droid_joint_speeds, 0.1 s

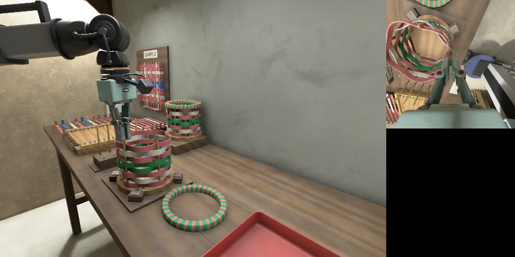R joints 40 95 98 98 0 -94 32, 553 -425 174, 1 -2 -100, -95 -31 -1, 5. Torso joints 649. Base. Camera 364 -893 327, 65 71 -28, 74 -67 0

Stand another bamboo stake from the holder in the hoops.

[0.00, 0.00, 0.000, 0.000, 0.00, 0.00, 0.00, 1.00, 0.000, 0.000, 0.000, 0.00]
